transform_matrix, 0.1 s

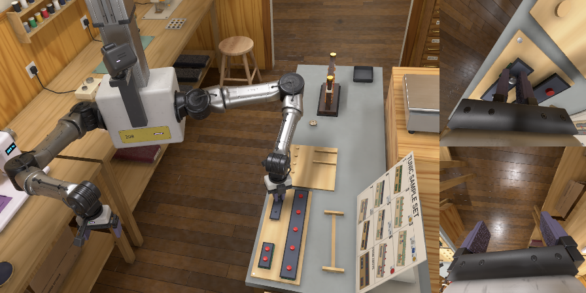R 576 -71 237, 0 0 -100, 0 -100 0, 94. L 315 518 36, 0 0 -100, -21 98 0, 17. Base. Camera 1348 426 1243, -74 -8 -66, 1 99 -12
right matrix: 1.000 0.000 0.001 0.576 0.000 -1.000 0.000 -0.071 0.001 0.000 -1.000 0.237; gripper: 0.094
left matrix: -0.977 -0.211 -0.003 0.315 -0.211 0.977 -0.003 0.518 0.003 -0.002 -1.000 0.036; gripper: 0.017
base: 0.000 0.000 0.000

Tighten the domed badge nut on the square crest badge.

right matrix: 1.000 0.000 0.000 0.576 0.000 -1.000 0.000 -0.071 0.000 0.000 -1.000 0.237
left matrix: -0.994 0.110 -0.003 0.315 0.110 0.994 -0.002 0.518 0.003 -0.002 -1.000 0.035; gripper: 0.027
